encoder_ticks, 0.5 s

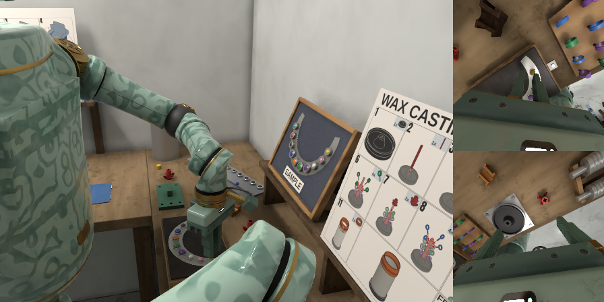R joints 61 59 -58 103 112 -116 81, 456 -342 962, 0 0 -100, -8 -100 0, 110. L joints 62 22 -79 103 98 -116 82, 398 55 885, 0 0 -100, -55 -84 0, 17. Torso joints 367. Base. Camera 417 -593 1394, 2 92 -39, 100 -1 1
2737,2722,1387,3220,3325,726,2973,110,2755,2298,1151,3224,3159,734,2985,17,367,0,0,2048

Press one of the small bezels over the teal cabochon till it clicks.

2738,2723,1387,3221,3327,725,2974,110,2718,2495,1232,3298,3176,755,2662,27,366,0,0,2048
